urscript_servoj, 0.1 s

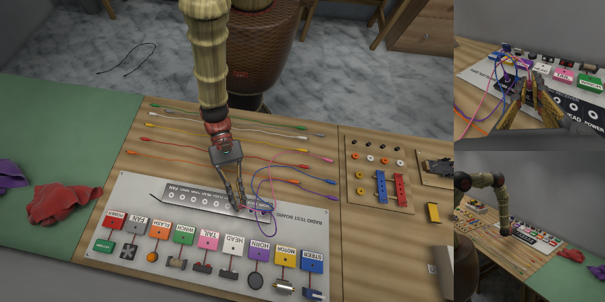R joints 5 40 43 93 147 63 0, 695 73 67, 82 41 -41, 46 -89 2, 11. Torso joints 285. Base. Camera 817 70 680, -41 -9 -91, -18 98 -1
servoj([0.0937, 0.6986, 0.7539, 1.6292, 2.5684, 1.1057, 0.0080])
rq_move(234)
set_torso([0.285])
set_base([0.000, 0.000, 0.0000])

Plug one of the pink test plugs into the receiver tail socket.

servoj([0.0915, 0.7031, 0.7537, 1.6283, 2.5706, 1.0921, 0.0075])
rq_move(255)
set_base([0.000, 0.000, -0.0001])
